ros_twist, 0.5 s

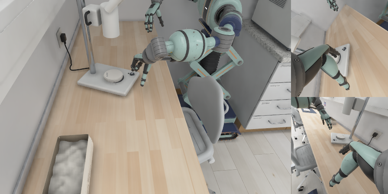R 456 128 1011, -22 27 -94, 77 64 1, 96, tips 15 -12 123, 23 102 125, 6 106 126, -10 40 66. L 592 553 963, 31 6 -95, -22 97 -1, 96, tips 15 12 123, 24 -105 124, 6 -106 126, -10 -40 66. Camera 648 1326 1511, -9 -75 -66, -100 10 2

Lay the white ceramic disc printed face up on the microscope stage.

finished: true
